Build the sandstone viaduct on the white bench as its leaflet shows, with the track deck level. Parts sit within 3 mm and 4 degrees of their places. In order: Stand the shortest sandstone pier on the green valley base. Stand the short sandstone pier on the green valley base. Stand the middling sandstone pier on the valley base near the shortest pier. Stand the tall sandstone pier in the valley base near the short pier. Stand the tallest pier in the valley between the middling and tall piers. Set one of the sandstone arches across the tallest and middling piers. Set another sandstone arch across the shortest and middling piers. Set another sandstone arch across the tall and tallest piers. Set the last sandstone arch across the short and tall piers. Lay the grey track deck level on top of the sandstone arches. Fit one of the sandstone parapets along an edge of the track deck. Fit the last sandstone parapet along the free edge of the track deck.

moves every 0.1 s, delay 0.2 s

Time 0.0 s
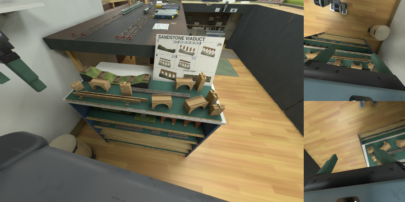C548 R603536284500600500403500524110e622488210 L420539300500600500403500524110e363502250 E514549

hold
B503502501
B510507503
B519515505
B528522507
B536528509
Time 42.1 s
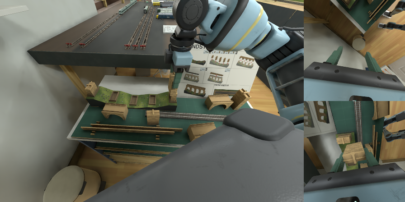C549 R522565331501600500505500400056e595532323 L388540309500600500543500410070e385510236 E474550

R447500512501502501500
R447500512500502501500
R447500512500502501500
R447500512500502500500
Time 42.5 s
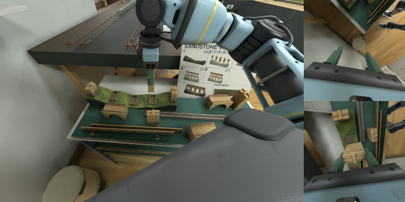C549 R496564336501600501501501400056e574528328 L388540308500600500543500410070e385510236 E474550

R447500512500503500500
R447501513e447495490
R447503513500502501500
R449510513500502501500
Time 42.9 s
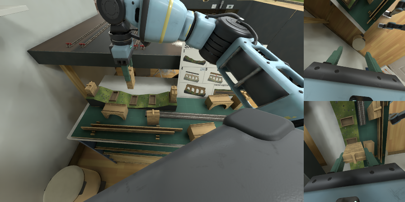C549 R473564341501600500497500400056e550526328 L388540308500600500543500410070e385510236 E474550

R452520511
R462533509501501501500
R474542508
R486541506
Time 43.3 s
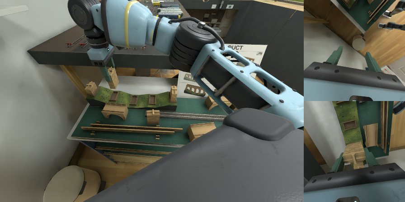C549 R454569345501600500495500400056e526527320 L388540308500600500543500410070e385510236 E474550

R495533503
R500519501
R501507500
hold
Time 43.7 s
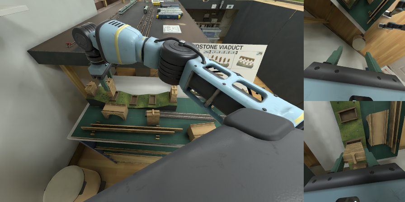C549 R447585347501600501494501400056e517536316 L388540308500600500543500410070e385510236 E474550

hold
R501504500
R501507499e501500502
R501508499
R500507499
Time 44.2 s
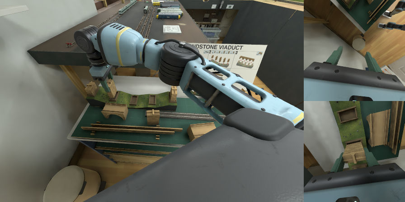C549 R447586347500600501494501400056e518537317 L388540309500600500543500410070e385510236 E474550

R500507500
R500506500
R500505500
R500504500
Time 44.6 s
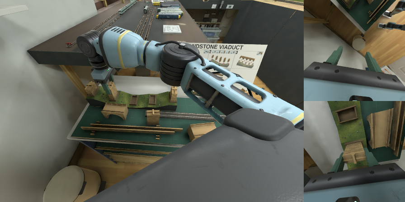C549 R447590347500600501494501400056e519538317 L388539308500600500543500410070e385510236 E474550

hold
R500501500
hold
hold
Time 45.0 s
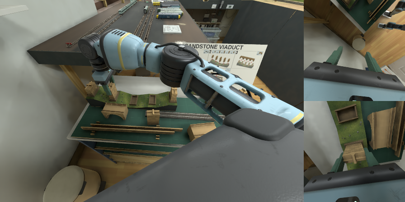C549 R447592347500600501494501400056e519539317 L388539308500600500543500410070e385510236 E474550

R500501500500500500514
hold
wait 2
R500496500
R500489500
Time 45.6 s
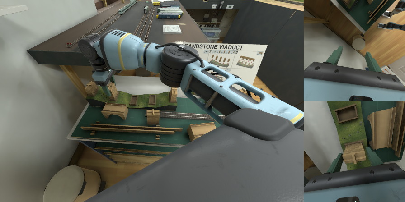C549 R447592347500600501494501400070e519539317 L388539308500600500543500410070e385510236 E474550

R502479498
R507469496500501500500
R515469491500505500500
R523481485499512500500
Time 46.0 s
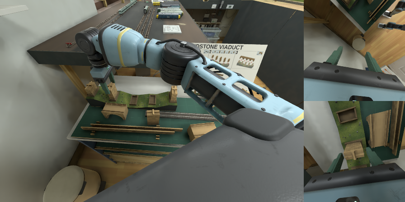C549 R448586346500600501494501400070e519537317 L388539308500600500543500410070e385510236 E474550

R527493483499517500503e535494516
R525498484499519500500
R522500486500519500500
R520501486499519500500
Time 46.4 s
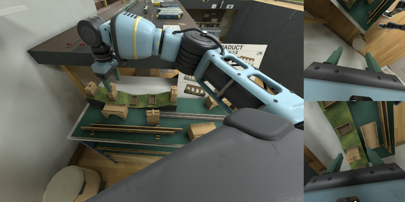C549 R457579341500600501476501403073e531533323 L388540309500600500543500410070e384510236 E474550

R520501486499519500500
R521501487499519499500
R521501487499519499500
R520501487500519500500
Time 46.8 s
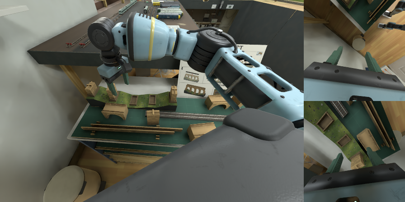C549 R466579335500600501449501414073e542533327 L388540309500600500543500410070e385510236 E474550

R520502487500519500500
R520502487499519500500e522499503
R521502487499518500500e521496502
R521501486500518500500e519497501
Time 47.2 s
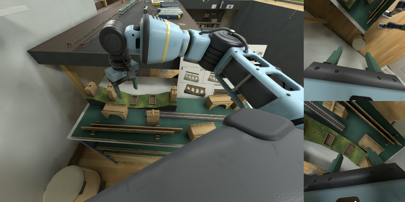C549 R474579330500600501430501429073e551533329 L388540309500600500543500410070e385510236 E474550

R520500486500519500500
R520502487499519500500
R520503487499519499500
R520502487500519499500
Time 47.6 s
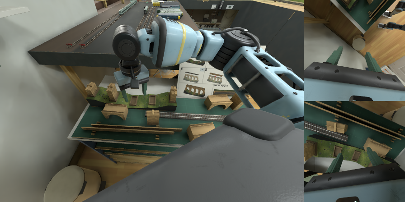C549 R484581324499600501411500454073e560533330 L388540309500600500543500410070e384510236 E474550

R522502486500519500500
R524503485500519500500
R524507485499516500500
R522511485499510500500
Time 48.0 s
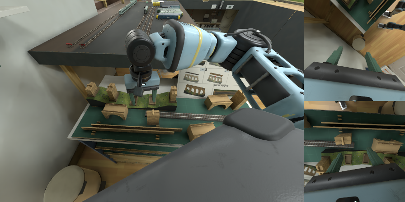C549 R493582318500600501402500481073e568534329 L388540309500600500543500410070e384510236 E474550

R517510489500505500500
R508505495
hold
hold
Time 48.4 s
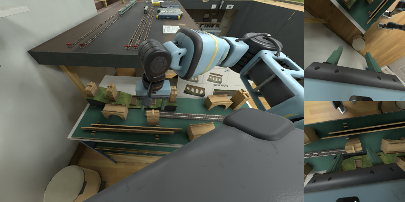C549 R501586312499600501400499495073e577536329 L388540309500600500543500410070e384510236 E474550

hold
R501512500e499502500
R501523500500500499500
R500527500
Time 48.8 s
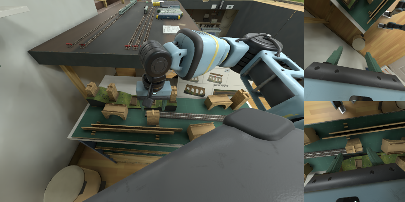C549 R501586312500600501400500495073e577536329 L388540309500600500543500410070e384510236 E474550

R499525500
R500519500
R500511500
R500504500
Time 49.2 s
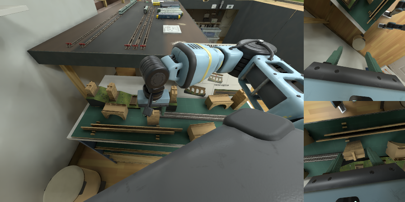C549 R501597312501600501400501495073e577540329 L388539308500600500543500410070e385510236 E474550

hold
hold
R500500500500500500475
hold
hold
